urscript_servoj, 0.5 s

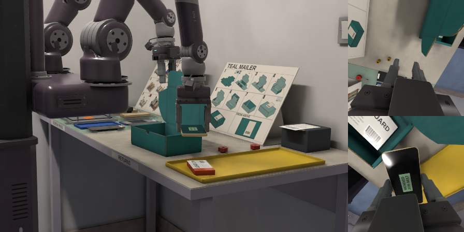R joints -3 21 27 120 -1 12 -53, 349 -174 100, 1 0 -100, 84 -54 1, 72. L joints 3 29 14 88 8 50 -95, 496 184 210, 0 -11 -99, -100 -5 1, 34. Torso joints 728. Base. Camera -494 -1302 352, 56 81 -15, 83 -56 1
servoj([-0.0569, 0.3599, 0.4702, 2.0995, -0.0261, 0.2054, -0.9234]) # right
rq_move(60) # right
servoj([0.0464, 0.4978, 0.2501, 1.5375, 0.1433, 0.8686, -1.6647]) # left
rq_move(162) # left
set_torso([0.728])
set_base([0.000, 0.000, 0.0000])

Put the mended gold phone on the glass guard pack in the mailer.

servoj([-0.4553, 0.4601, 0.4058, 1.9392, 0.0059, 0.3311, -1.0666]) # right
rq_move(71) # right
servoj([0.0468, 0.4937, 0.2530, 1.5381, 0.1442, 0.8685, -1.6658]) # left
set_base([0.000, 0.000, -0.0001])
